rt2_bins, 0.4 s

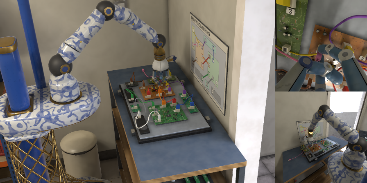R 581 120 63, 4 10 -99, -26 -96 -11, 17, tips 0 27 100, 8 -3 145, -13 5 149. Base. Camera 104 -1693 1053, 16 86 -49, 97 -22 -6

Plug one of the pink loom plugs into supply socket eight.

0 128 128 128 128 128 128 203 128 128 130 142 129 130 110 136 133 128 128 128
